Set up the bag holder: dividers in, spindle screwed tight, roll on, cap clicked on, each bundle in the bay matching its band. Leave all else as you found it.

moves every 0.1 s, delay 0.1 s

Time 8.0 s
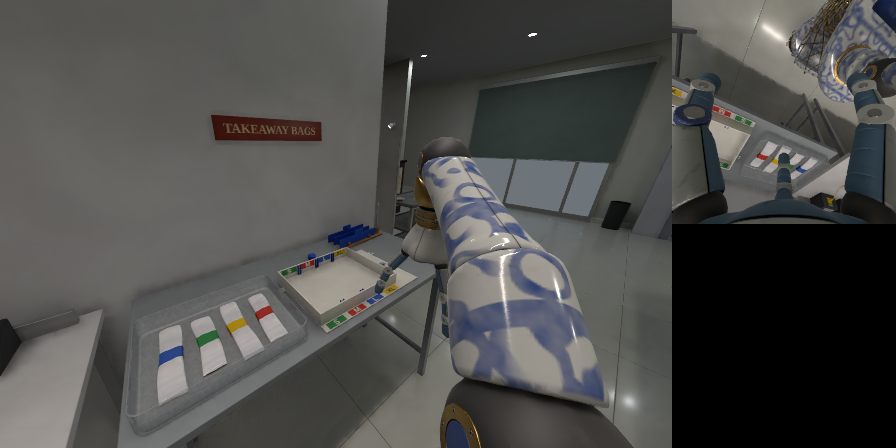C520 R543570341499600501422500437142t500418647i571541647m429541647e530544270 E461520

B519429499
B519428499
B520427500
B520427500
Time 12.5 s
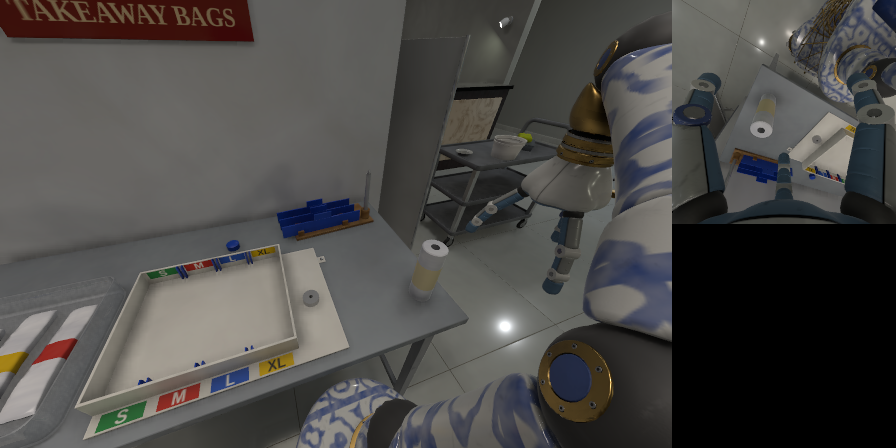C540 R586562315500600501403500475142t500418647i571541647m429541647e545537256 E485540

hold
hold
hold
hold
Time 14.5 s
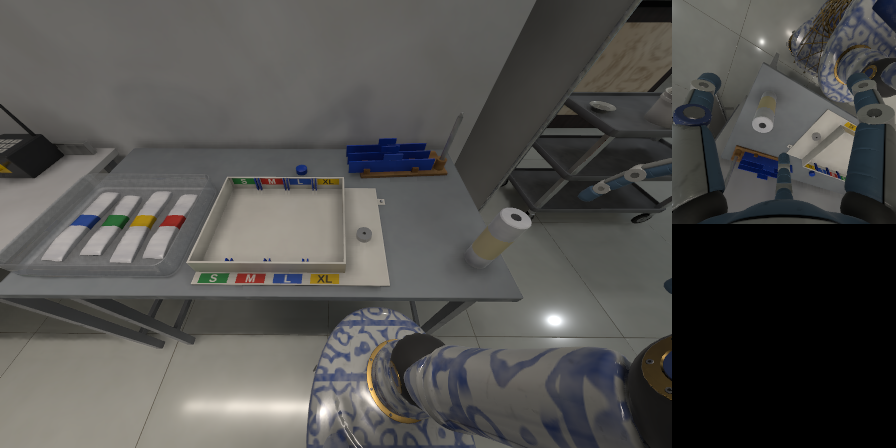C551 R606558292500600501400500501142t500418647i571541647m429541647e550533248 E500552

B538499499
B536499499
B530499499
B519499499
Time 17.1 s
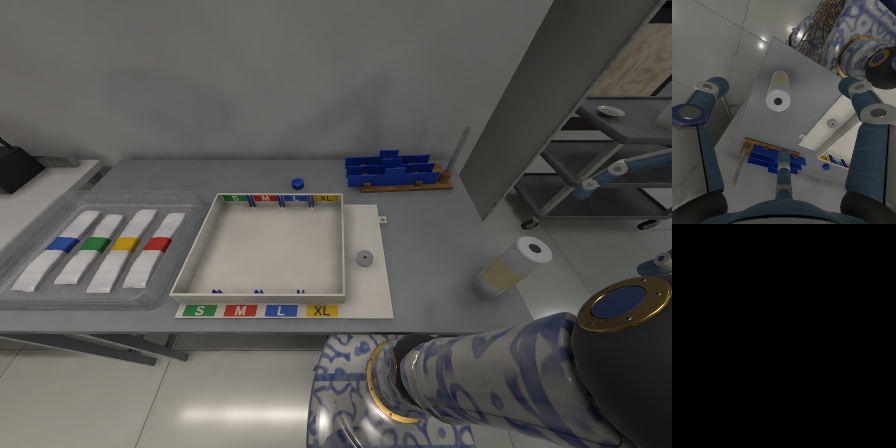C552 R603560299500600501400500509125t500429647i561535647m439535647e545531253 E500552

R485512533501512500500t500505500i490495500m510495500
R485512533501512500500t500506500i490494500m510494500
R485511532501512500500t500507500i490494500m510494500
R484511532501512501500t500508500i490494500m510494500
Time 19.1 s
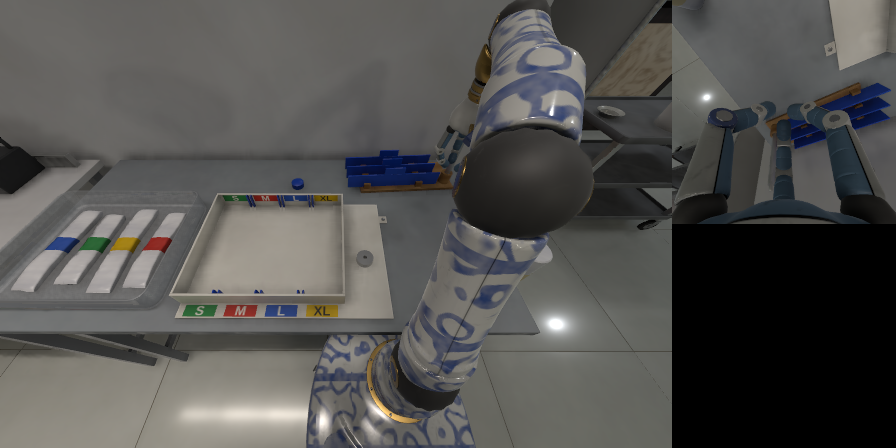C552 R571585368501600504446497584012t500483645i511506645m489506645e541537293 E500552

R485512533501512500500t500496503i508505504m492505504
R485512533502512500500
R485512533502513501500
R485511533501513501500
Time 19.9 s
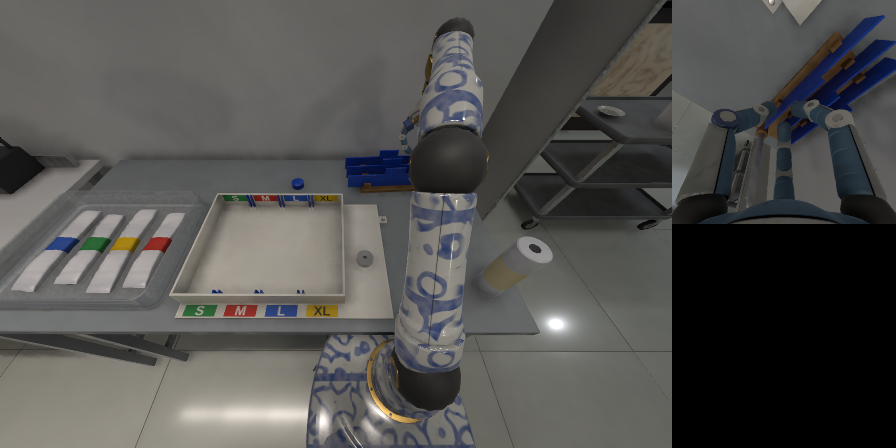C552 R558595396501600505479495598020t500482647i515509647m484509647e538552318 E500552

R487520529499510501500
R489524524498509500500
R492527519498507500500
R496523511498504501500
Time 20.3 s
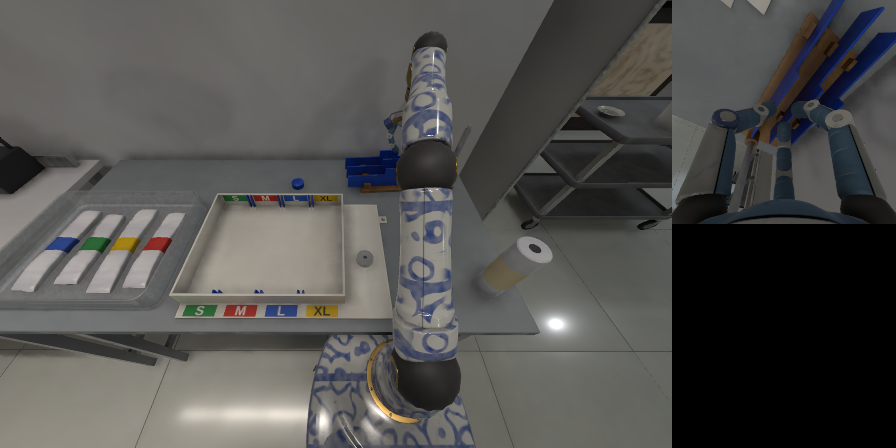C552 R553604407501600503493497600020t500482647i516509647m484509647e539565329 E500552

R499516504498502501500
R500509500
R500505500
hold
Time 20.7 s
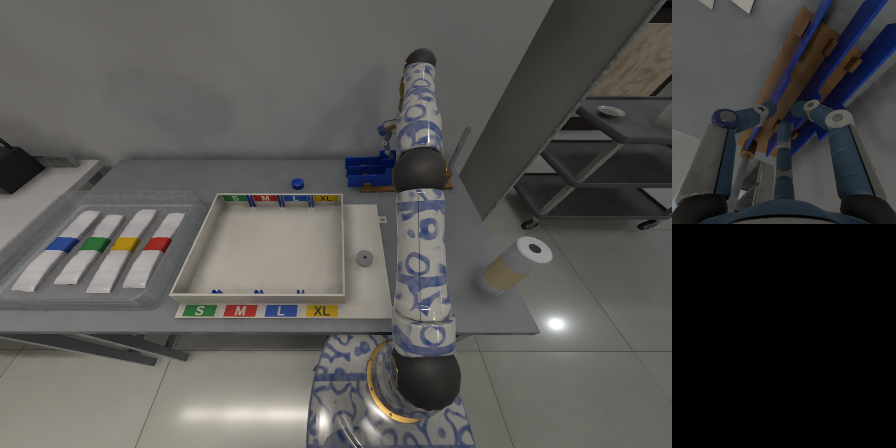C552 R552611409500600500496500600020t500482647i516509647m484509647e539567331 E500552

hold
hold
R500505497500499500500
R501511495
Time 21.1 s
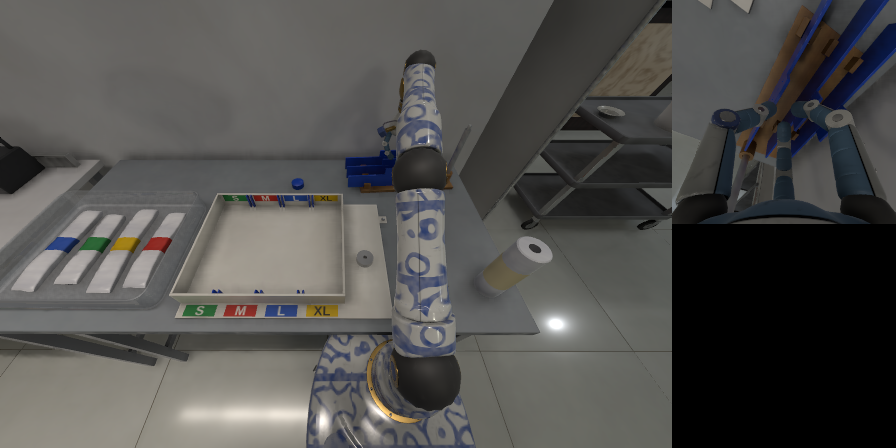C552 R552612409500600500495500600020t500482647i516509647m484509647e539566330 E500552

R501516494500499500500
R502519495
R501517497
R500512499
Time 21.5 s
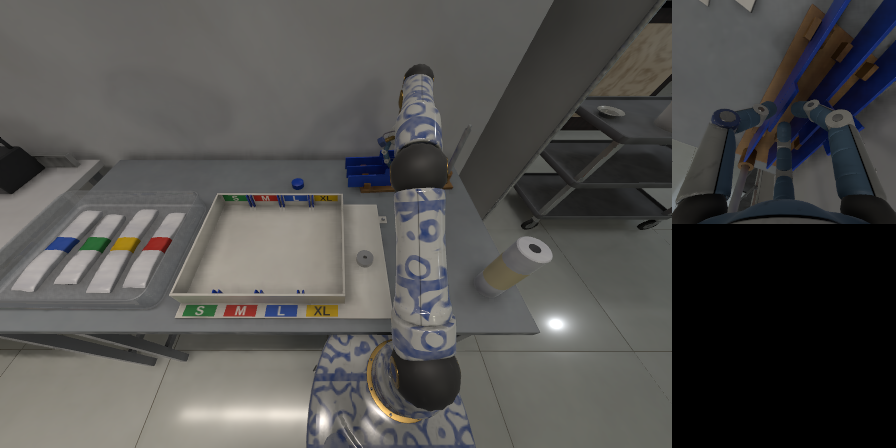C552 R553618407500600500494500600020t500482647i516509647m484509647e537563328 E500552

R500507500e495502501
R500504500e496502502
R500502500e498501501
Re500500501
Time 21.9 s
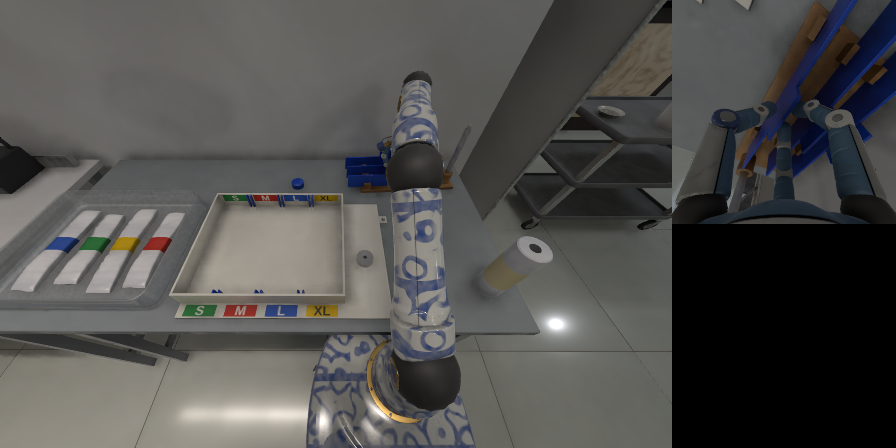C552 R553621407500600500494500600020t500482647i516509647m484509647e535563328 E500552

hold
Rt500503500i497498500m503498500
Rt500506500i495497500m505497500
hold
Rt500506500i495497500m505497500
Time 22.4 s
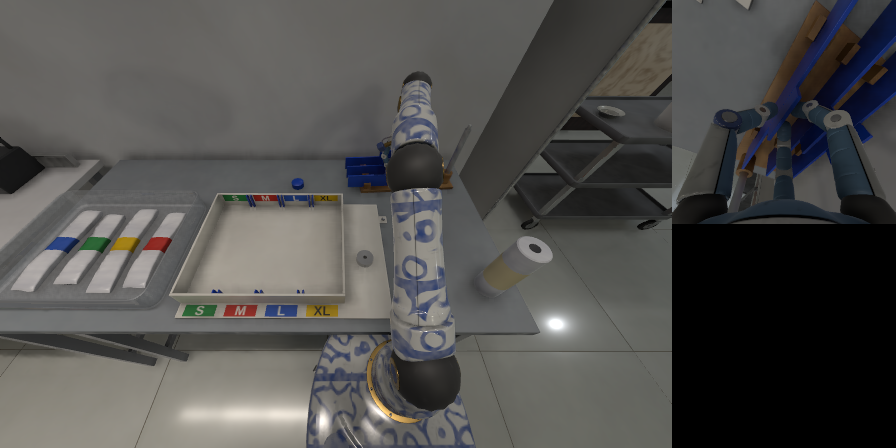C552 R553621407500600500494500600013t500486647i513507647m487507647e535563328 E500552

Rt500506500i495497500m505497500
Rt500501499i495497499m505497499
Ri500499499m506496499
Rt500509496i491494495m509494495
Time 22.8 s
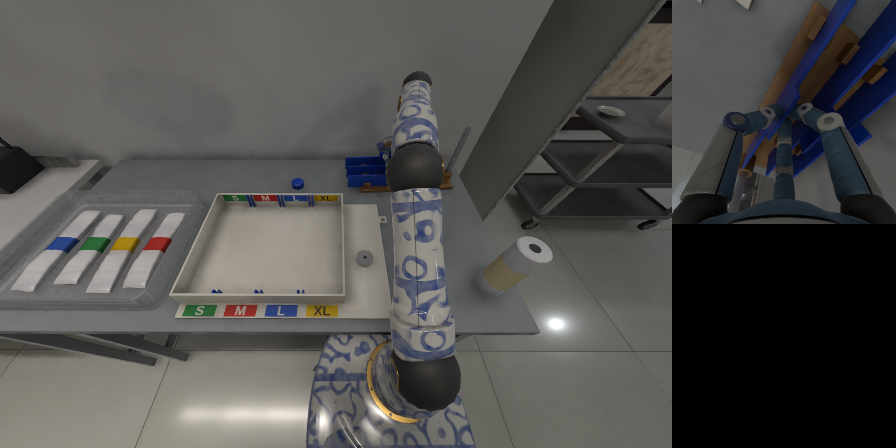C552 R553621407500600500494500600006t500488647i509506648m491506648e535563328 E500552

Rt500523488i477486483m522486483
Rt500533478i466479468m532480467
Rt500534474i465478463m535477462
Rm534477463
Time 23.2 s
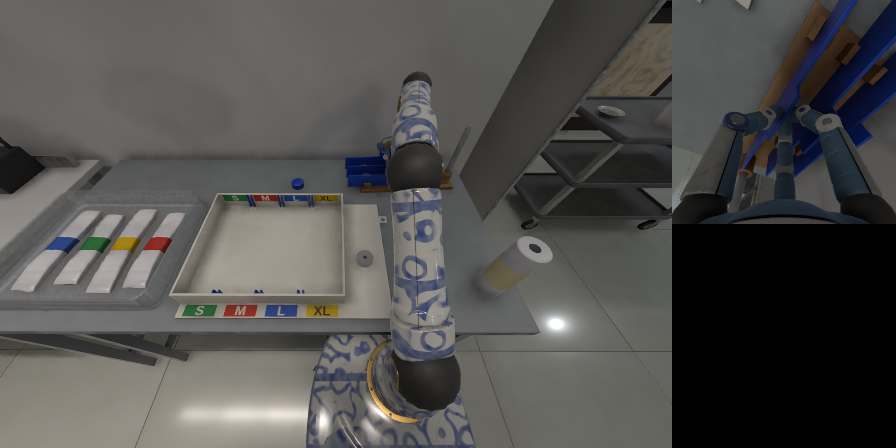C552 R553621407500600500494500600000t500491646i505505646m495505646e535563328 E500552

Rt500533475i465478462
Ri465478463m535478462
Rt500532476
R500499500
R500493500
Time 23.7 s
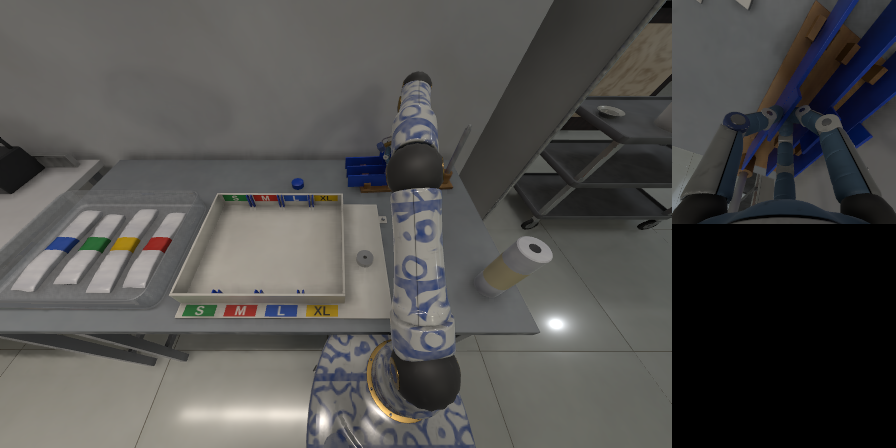C552 R553621407500600500494500600000t500491646i505505645m495505646e535563328 E500552

R500485500
R499476499
R497468498
R493461494
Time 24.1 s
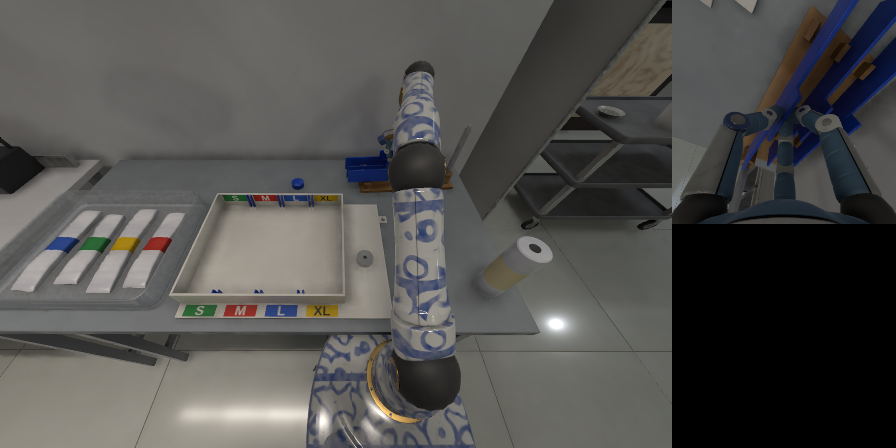C552 R552612407500600500494500600000t500491646i505505645m495505646e537563328 E500552

R488458488499498500500
R478463479499493500500
R470472473499487500500
R466483469499483500500
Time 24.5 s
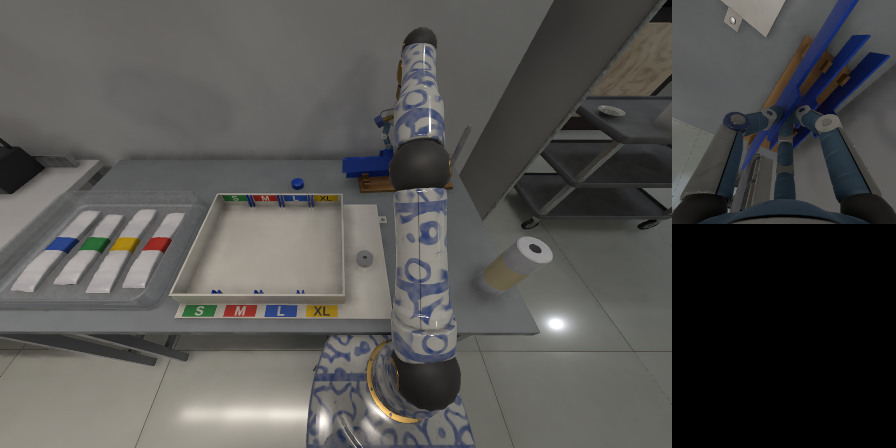C552 R544597399500600500485500599000t500491646i505505645m495505646e533556321 E500552

R467491470499481500500
R469497472499480500500
R469499472499480500500
R469500472499481501500
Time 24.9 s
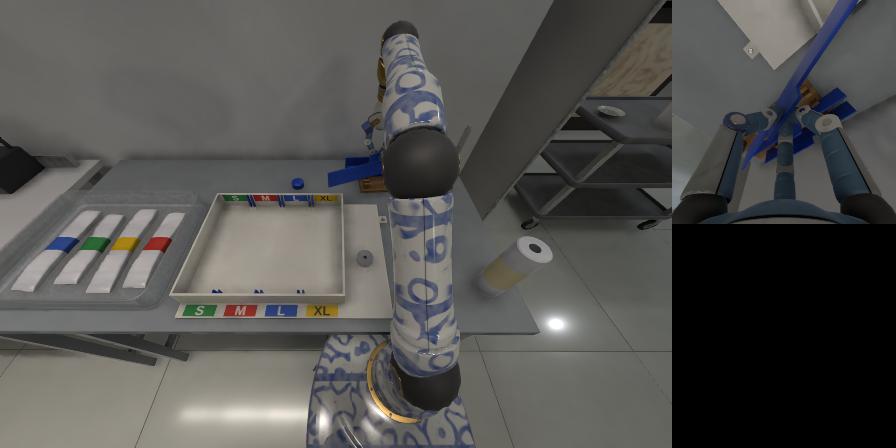C552 R531595387500600499458501591000t500491646i505505645m495505646e527545307 E500552

R469500472498481501500
R470500473498481500500
R470500473499481500500
R470499473499481501500
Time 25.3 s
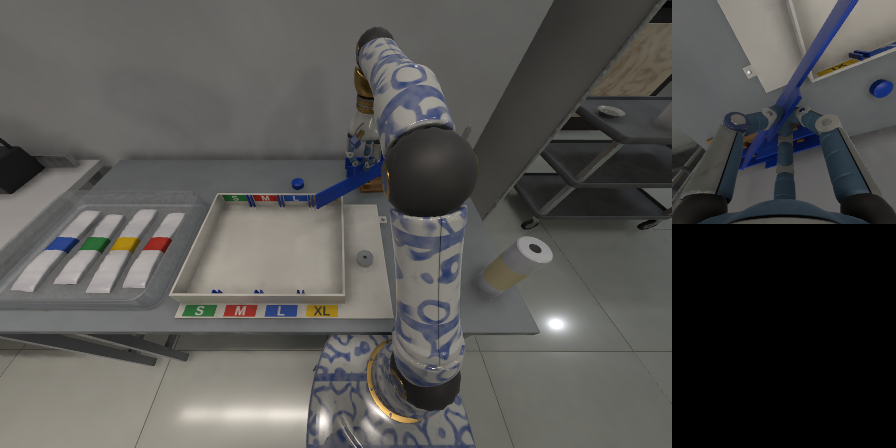C552 R519595377501600498437502578000t500491646i505505645m495505646e526540299 E500552

R470499472499480501500
R470500473499480501500
R470500472499481501500
R470500473498481501500
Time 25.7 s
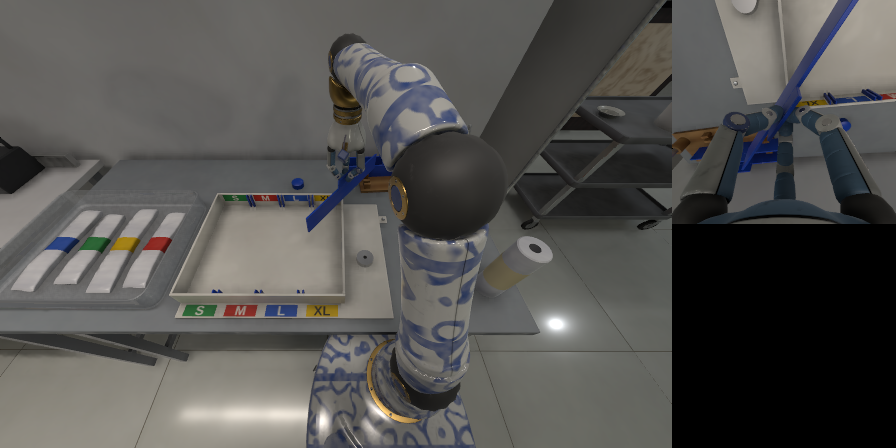C552 R505595364500600497416502554000t500491646i505505645m495505646e526536287 E500552

R470500473498481501500
R470500473499481501500
R470500473499481501500
R470502473499481501500
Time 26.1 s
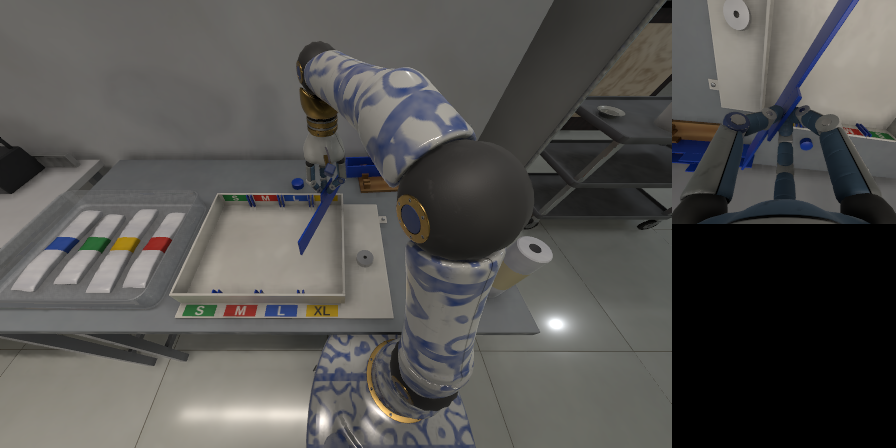C552 R494596354500600496405501532000t500491646i505505645m495505646e526534283 E500552

R470506474499481501500
R474511476499483501500
R478516479499485501500
R486516487499491501500
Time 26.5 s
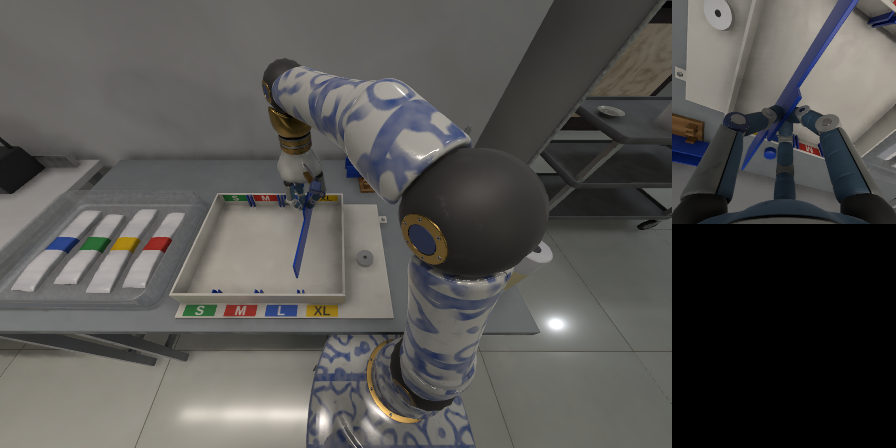C552 R482599344501600495400501506000t500491646i505505645m495505646e526533279 E500552

R494514495
R499509499
R501505500
R501502500
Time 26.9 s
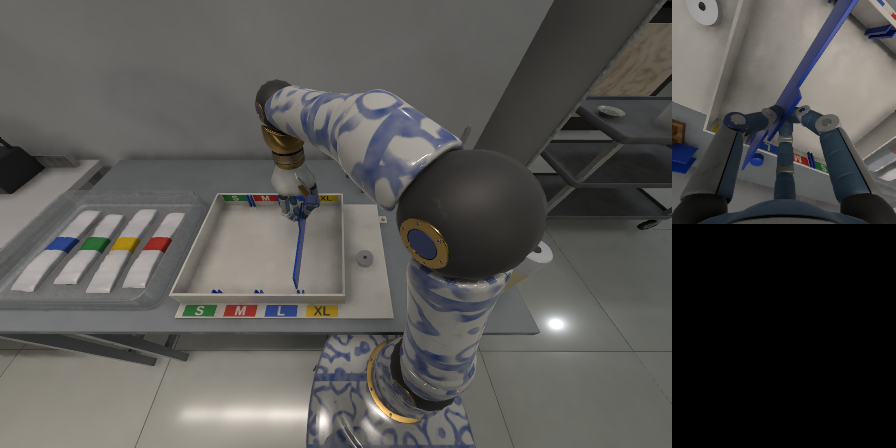C552 R479605341500600495400500501000t500491646i505505645m495505646e526533278 E500552

hold
hold
hold
R502503501
R503506501
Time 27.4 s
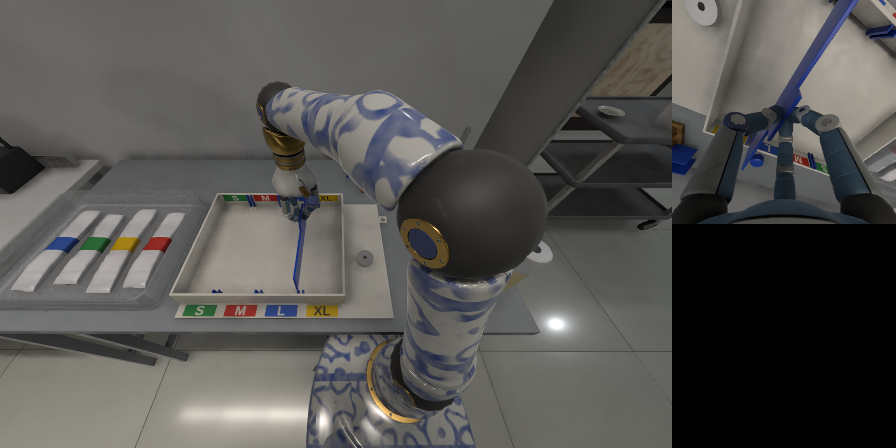C552 R480605341500600495400500501000t500491646i505505645m495505646e526533279 E500552

R503509501
R501510501
R500507503500499500500
R500503504
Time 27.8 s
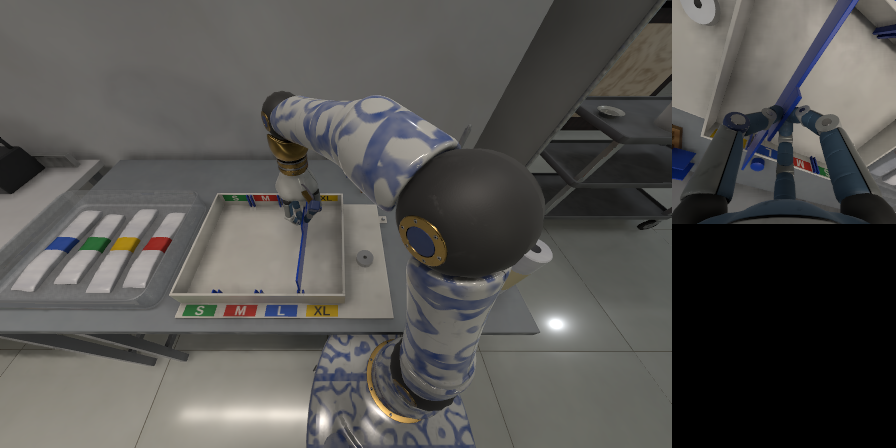C552 R480609342500600495400500501000t500491646i505505645m495505646e525533279 E500552

R501503503501500500500
R500504501502500500500
R500506499503500500500
R500508498503500500500
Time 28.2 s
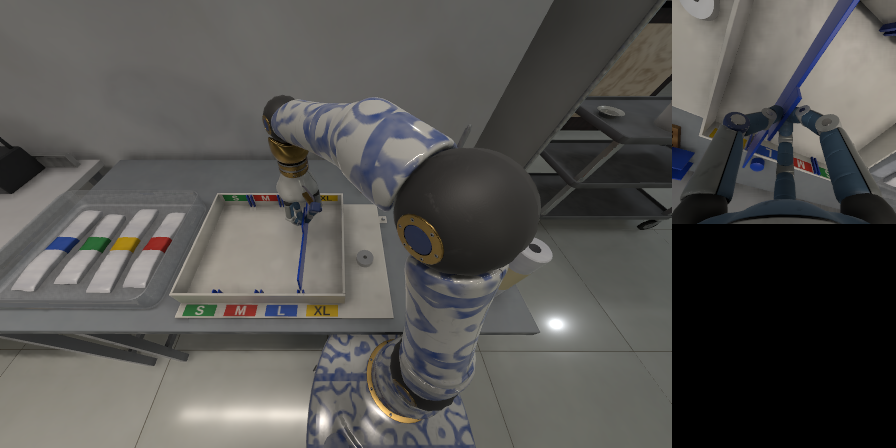C552 R480611343500600497400500500000t500491646i505505645m495505646e525533279 E500552

R500512498
R500516498501500500500
R500520499501500500500
R500520499
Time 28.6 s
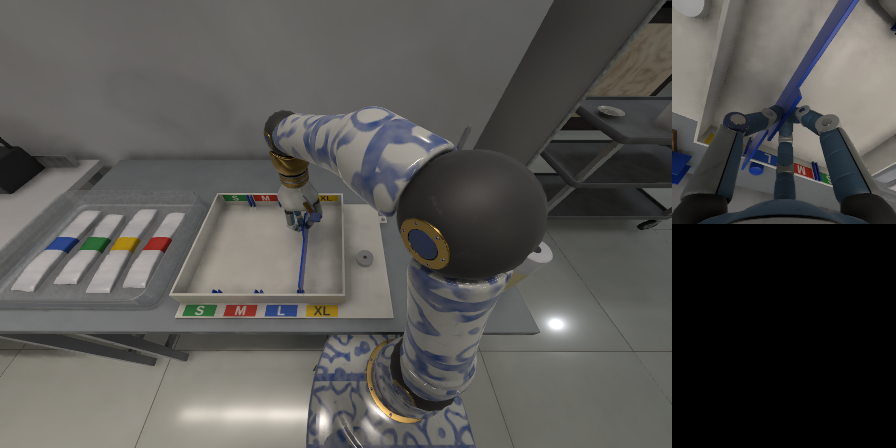C552 R480616342500600499400500501000t500491646i505505645m495505646e526533278 E500552

R500515499
R500510500
R501506500
R500504500
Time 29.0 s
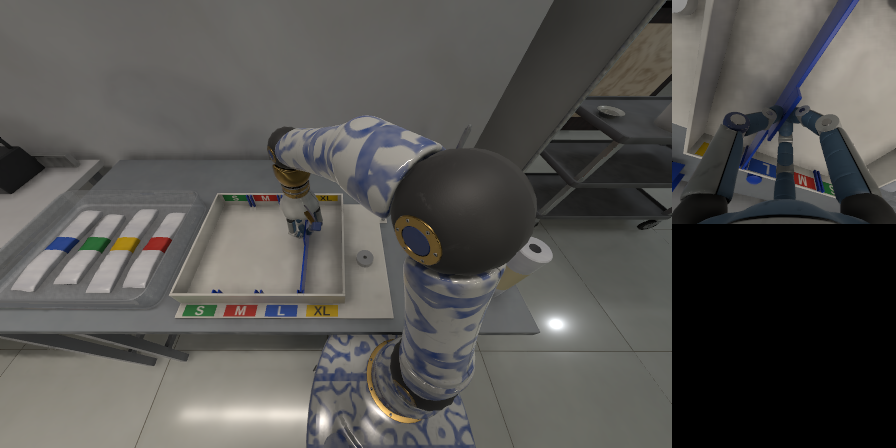C552 R480623342500600499400500501000t500491646i505505645m495505646e525534280 E500552

hold
R500501500
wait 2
Rt500518490i480487485m520487484
Rt500500499i499500500m501500500
Rt500499500i501500500m499500500
Rt500499500i501500500m499500500
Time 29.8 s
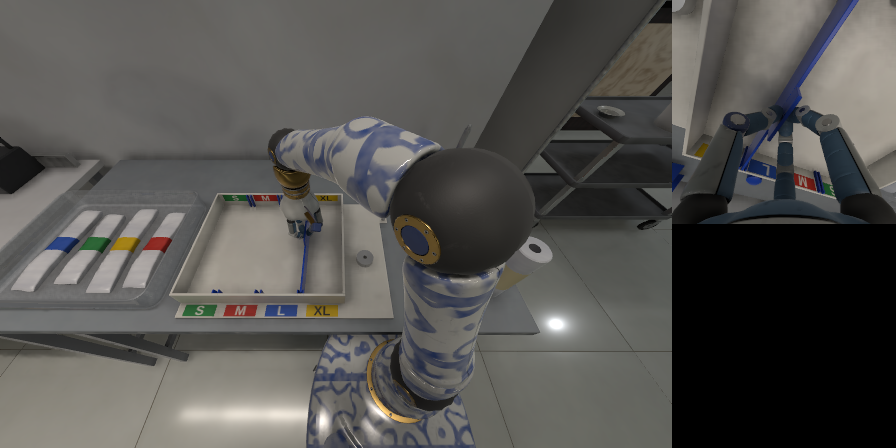C552 R480623342500600499400500501003t500489647i506506646m494506647e525534280 E500552

Rt500499499i501500499m499500499
Rt500498499i502501499m498501499
Rt500497499i503501499m498501499
Rt500497500m498501500
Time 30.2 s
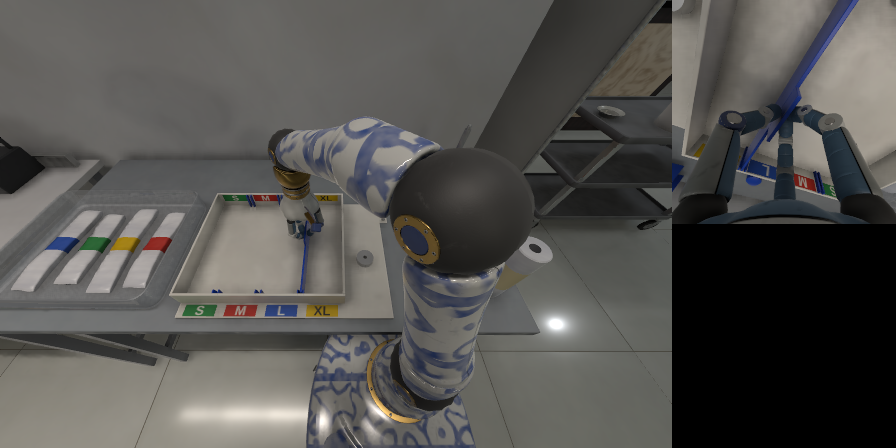C552 R480623342500600499400500501007t500487646i508507645m492507646e524534280 E500552

Rt500499500m497501500
Rt500500501i503500501m497500501
R500496500t500497501i505501502m494501501
R499490500i505501501
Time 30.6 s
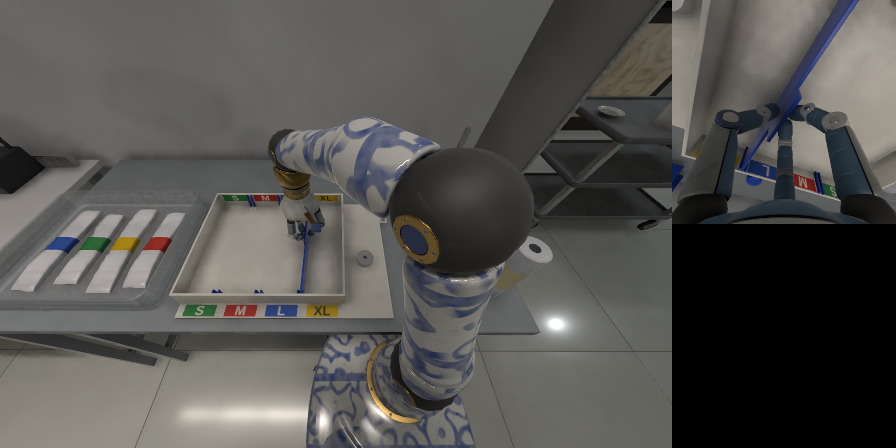C552 R480623342500600499400500501013t500485646i512508646m488508646e525534280 E500552

R500479501
R501466503500501500500
R509463511501506500500
R521472523502513500500i501500500
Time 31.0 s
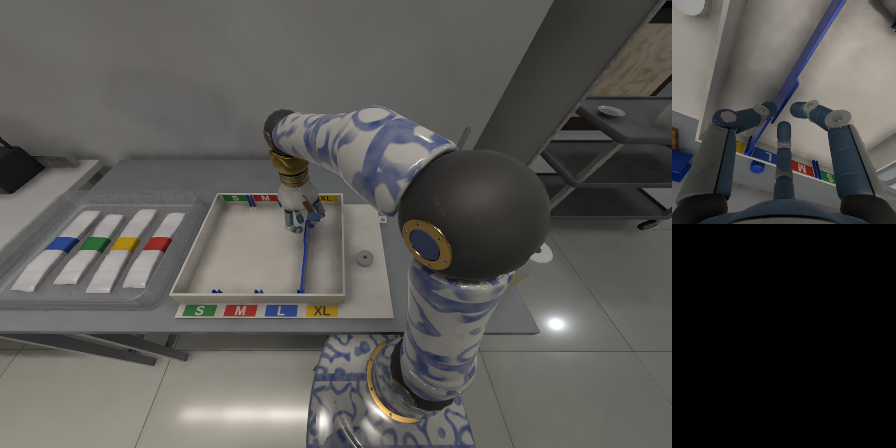C552 R482611344500600500400500504019t500482647i515509646m485509647e527533278 E500552

R529484532503518500500
R532491535503519500500
R532494534503519500500
R532495534504519500500e496503511
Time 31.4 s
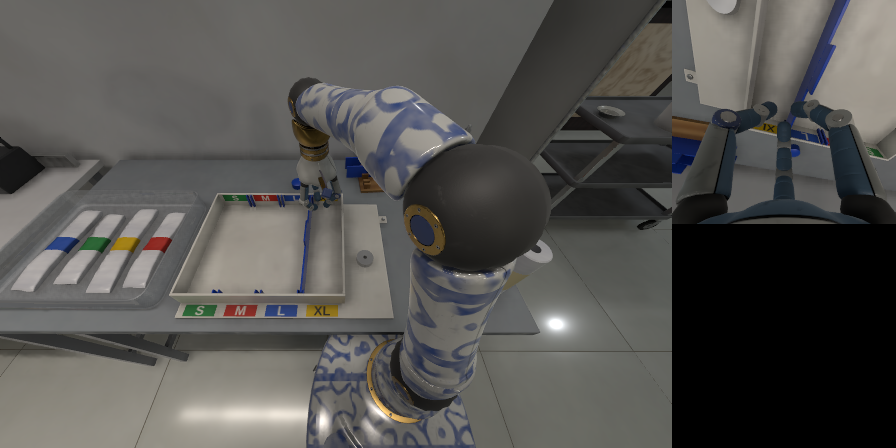C552 R494605357500600504405499530020t500482647i515509646m485509647e527534282 E500552

R532496534504519500500
R531496535504519500500
R532497535504519501500
R532497535504519501500
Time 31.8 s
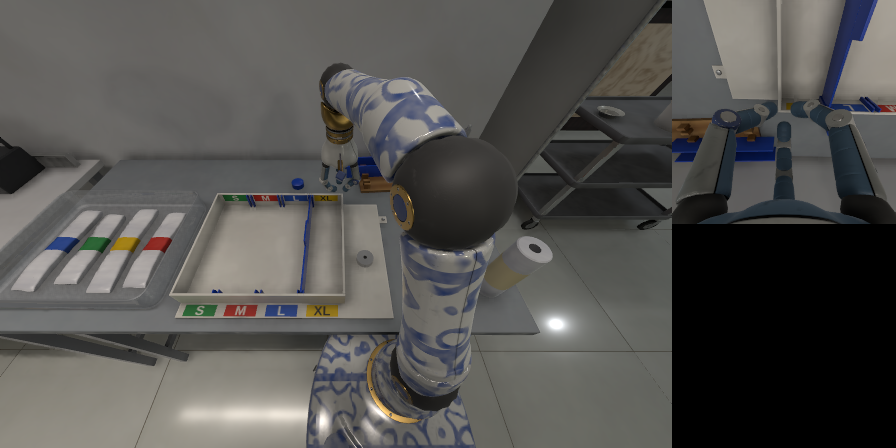C552 R508604372501600508416496555020t500482647i516509646m485509647e526536288 E500552

R532496534504519502500
R532497534504519502500
R533497535504519502500
R532497535504519502500
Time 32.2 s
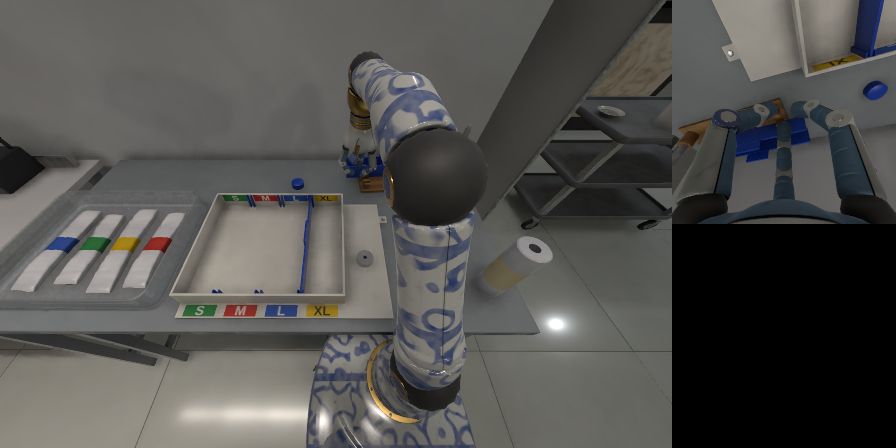C552 R521602386501599513435491575020t500482647i516509646m485509647e526540298 E500552

R532496535504519502500
R532496534505519502500
R532497534505519503500
R532497535504519503500
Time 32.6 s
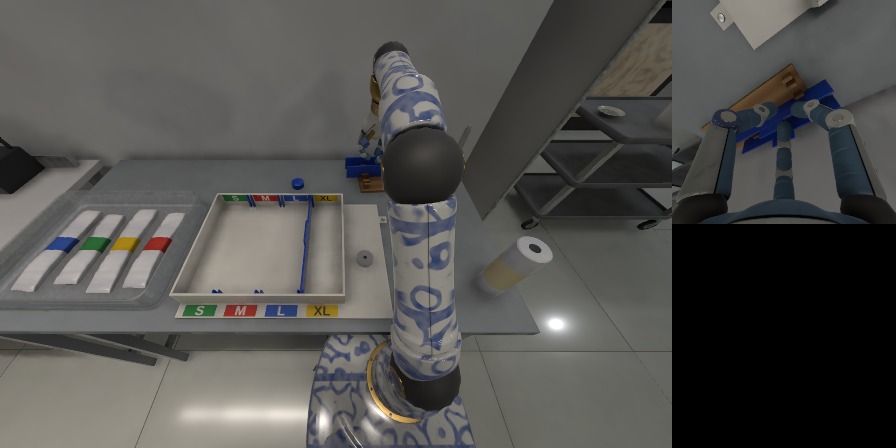C552 R533601399502599517455485588020t500482647i516509646m485509647e527544306 E500552

R533499535503519503500
R532503535503519503500
R530509532502517504500
R525517528500514503500
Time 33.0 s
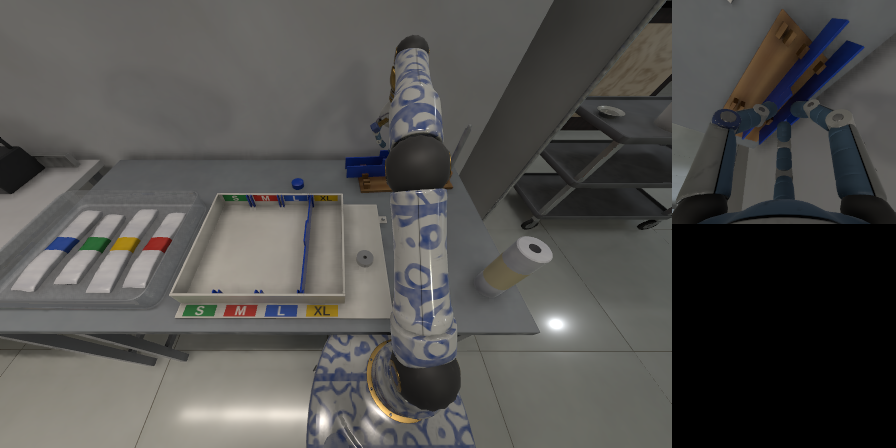C552 R548602415502598520485481597020t500482647i516509646m485509647e535559324 E500552

R517521519498510502500
R508519509497505501500
R502512503
R500506500499500500500
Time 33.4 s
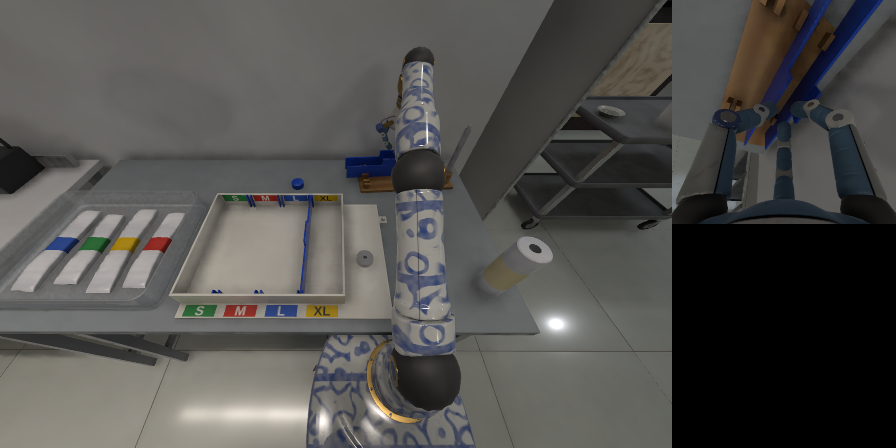C552 R552610420502599516494484599020t500482647i516509646m485509647e539569332 E500552

R500503500
hold
hold
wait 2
R500506500499500500500
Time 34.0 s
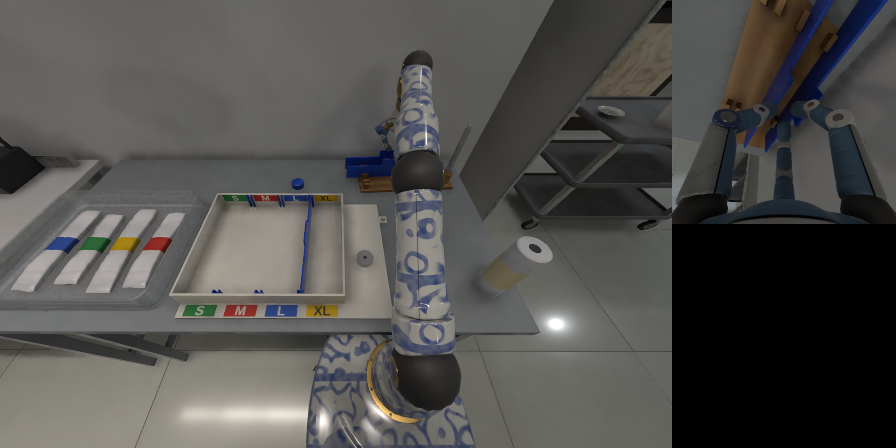C552 R552610420502599516494484599020t500482647i516509646m485509647e540569333 E500552

R499512499
R499518500498499500500
R499519500498499500500
R500518500
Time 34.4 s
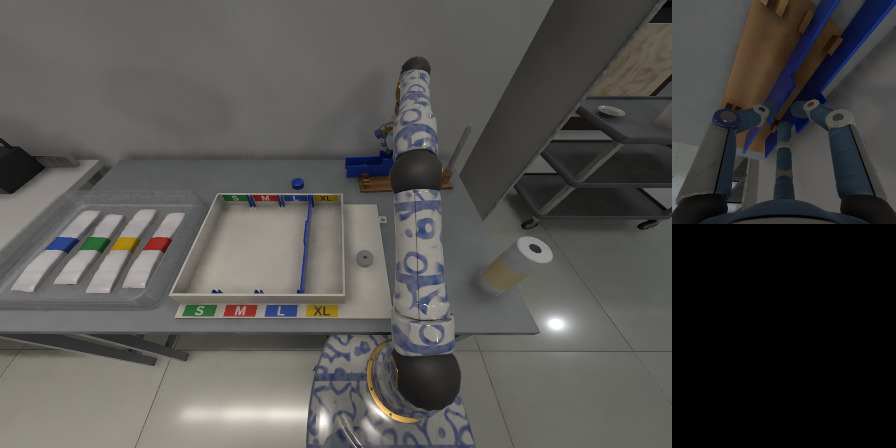C552 R552616420501599514493487599020t500482647i516509646m485509647e539570333 E500552

R500512500499500500500
R500505499
R500503500
R500501500
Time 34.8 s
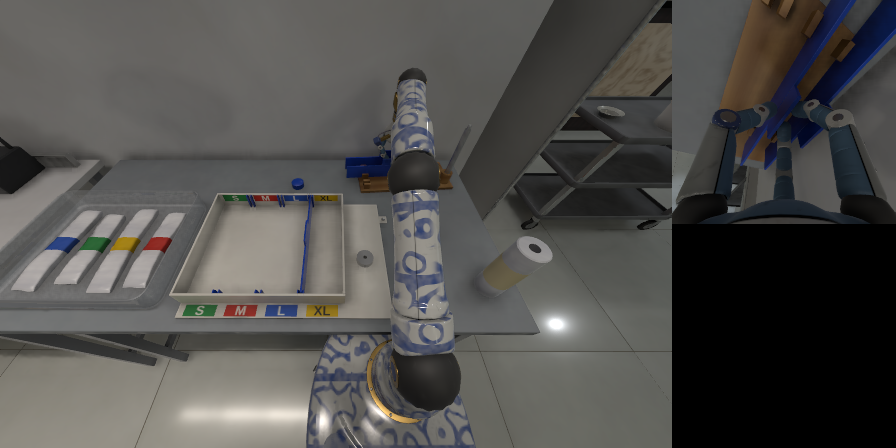C552 R552621420501599512493488599020t500482647i516509646m485509647e538570333 E500552

R500500500
hold
Rt500503500i498499500m503498500
Rt500505500i496498500m505497500
Rt500505500
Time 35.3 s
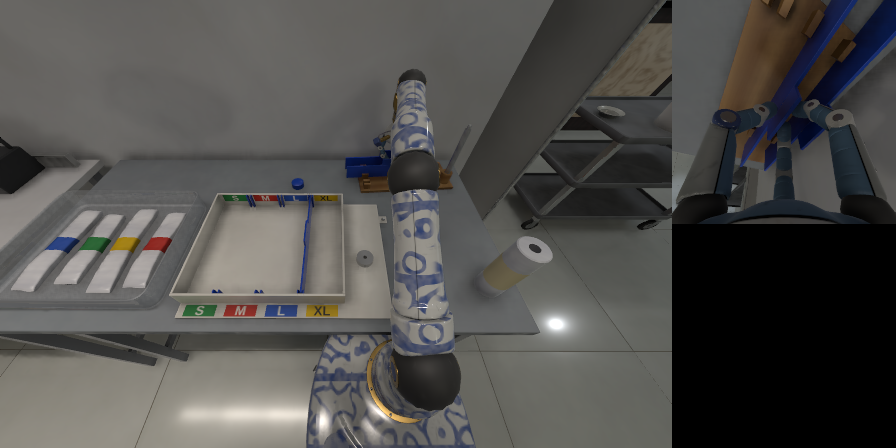C552 R552621420501599512493488599017t500484647i515508646m486508647e538570333 E500552

Rt500505500i496498500m505497500
Rt500505500i496498500m505497500
Rt500501499i496498500m501499499
Rt500500499i495497500
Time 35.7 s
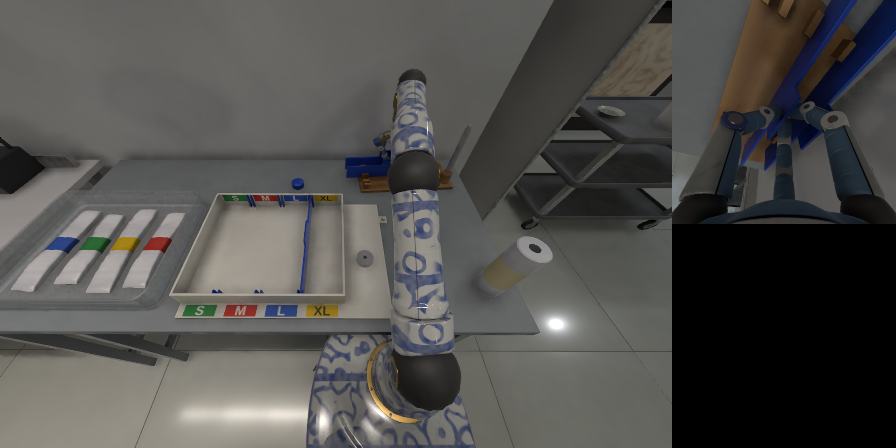C552 R552621420501599512493488599009t500488647i511507647m490506648e538570333 E500552

Ri495496500
Ri495496499
Rt500507497i492494495m508495496
Rt500520488i477486481m523486483
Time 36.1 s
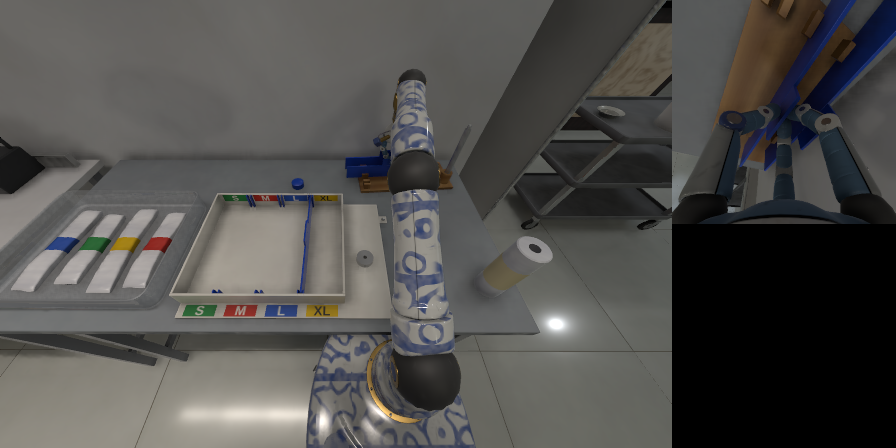C552 R552621420501599512493488599007t500487647i507505648m490506647e538570333 E500552

Rt500530479i467480466m534480469
Rt500532476i465479461m534480465
Rt500531477i466479463
Ri466479463
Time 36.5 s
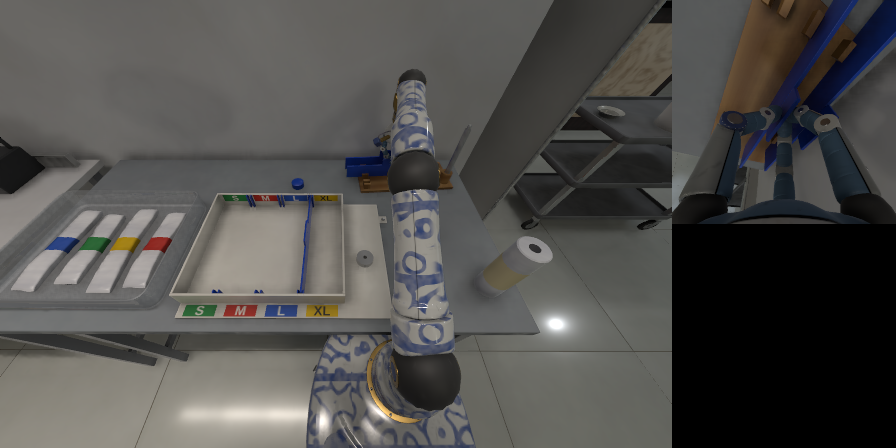C552 R552621420501599512493488599000t500490645i505504645m495504644e538570333 E500552

Rt500530478
hold
R500498500
R500493500
R500487500501500500500
R499478499502500500500
R498469498503500500500
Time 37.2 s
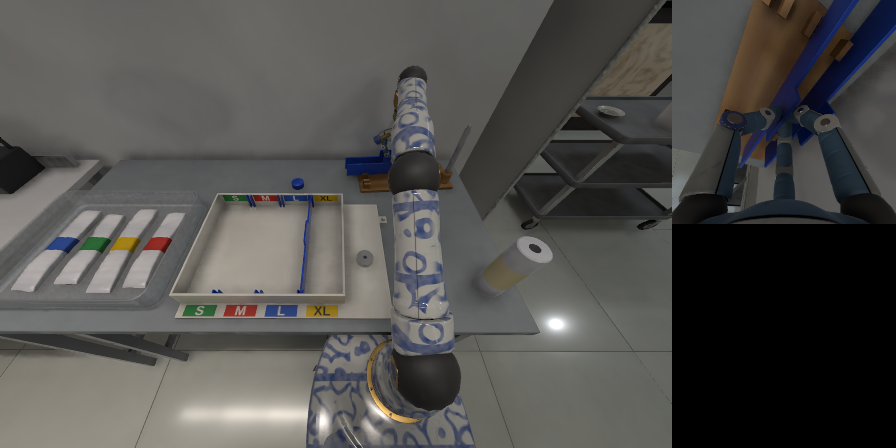C552 R552618420501599513493488599000t500490645i505504645m495504644e538570333 E500552

R494463495504500500500
R488461490503500500500
R478463482502496500500
R470469476501491499500
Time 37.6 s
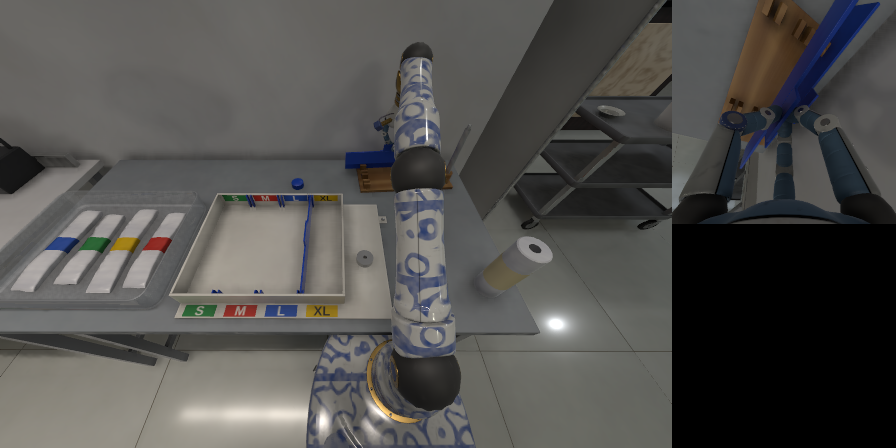C552 R549604418502598517493483598000t500490645i505504645m495504644e538566330 E500552

R464479470499486498500
R460489468498484497500e475470466
R460497468497482497500e477475468
R460499468496482497500
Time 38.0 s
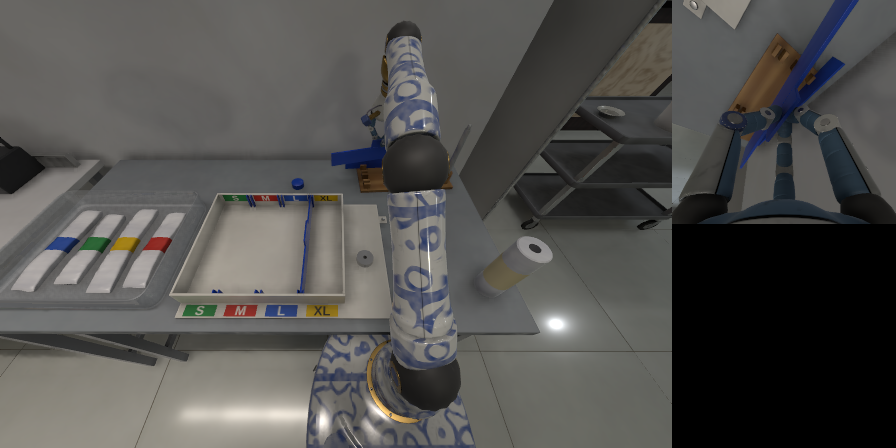C552 R533595405501598517472484595000t500490645i505504645m495504644e527549313 E500552

R462500468496482498500
R462500468496482498500
R461500468496481498500
R461500469497482498500
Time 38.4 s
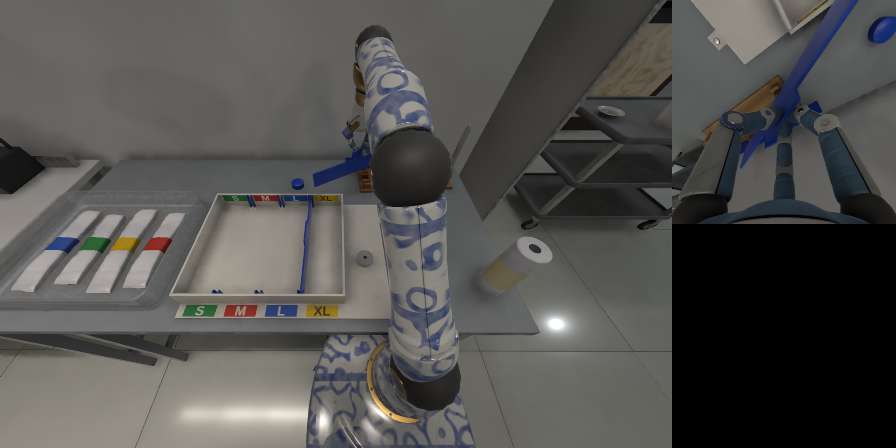C552 R517595392501599513448490585000t500490645i505504645m495504644e522543302 E500552

R461500469497482499500
R462499469496482499500
R462500469496481499500
R461500469496481499500
